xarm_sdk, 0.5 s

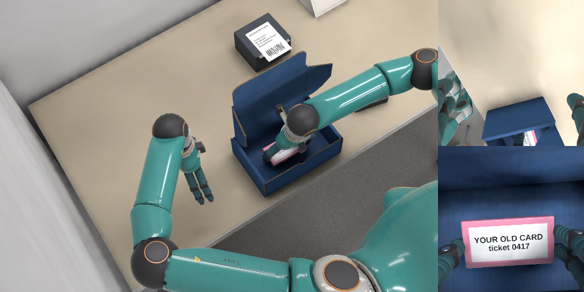R 488 49 835, 27 0 -96, -2 -100 0, 99, tips 0 -61 146, 12 55 147, -12 56 147. L 510 285 932, 0 -17 -99, 94 -34 5, 126, tips 0 75 145, 12 -74 146, -12 -74 147. Base. Camera -159 493 2315, 44 -18 -88, -52 -85 -9
right.set_servo_cartesian([488.3, 48.5, 835.2, -179.7, -15.5, -1.2])
right.set_gripper_position(667)
right.move_thumb(0.0, -60.5, 146.1)
right.move_index(11.5, 55.5, 146.9)
right.move_middle(-11.5, 55.6, 146.9)
left.set_servo_cartesian([509.6, 284.5, 931.7, 176.8, 9.0, 69.8])
left.set_gripper_position(850)
left.move_thumb(0.0, 74.6, 145.3)
left.move_index(11.5, -74.1, 146.5)
left.move_middle(-11.5, -73.7, 146.7)
base.move(0.0, 0.0, 0.0)

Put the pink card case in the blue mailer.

right.set_servo_cartesian([489.2, 48.3, 825.0, -179.6, -15.7, -1.2])
right.set_gripper_position(568)
right.move_thumb(0.0, -46.5, 147.3)
right.move_index(11.5, 43.7, 147.8)
right.move_middle(-11.5, 44.1, 147.8)
left.set_servo_cartesian([509.5, 284.7, 931.6, 176.8, 9.1, 69.8])
left.move_thumb(0.0, 75.7, 145.4)
left.move_index(11.5, -74.0, 146.6)
left.move_middle(-11.5, -73.6, 146.7)
